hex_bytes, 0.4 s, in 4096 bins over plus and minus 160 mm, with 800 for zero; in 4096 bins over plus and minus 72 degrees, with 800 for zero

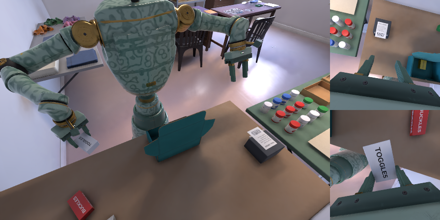R -369 544 352, 1 100 -1, -53 0 -85, 54. L 335 407 591, 21 89 -41, -91 2 -41, 59. Base. Camera 723, -2 72 69, 100 2 0

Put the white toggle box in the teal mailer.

AF34768508057FF8DFA9F800800800800800800774800800800
